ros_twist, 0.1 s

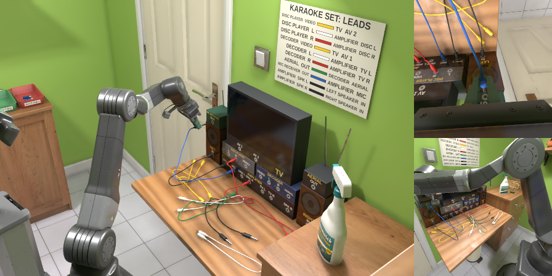R 749 186 1008, 45 -12 -89, 25 97 0, 12. Base. Camera -393 -850 1822, 66 57 -49, 65 -76 -1

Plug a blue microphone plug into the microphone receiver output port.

twist: {linear: {x: 0.063, y: -0.017, z: 0.002}, angular: {x: 0.00, y: 0.00, z: 0.00}}
gripper: {position: 0.000}
cmd_vel: {linear: {x: 0.000, y: 0.000}, angular: {z: 0.00}}
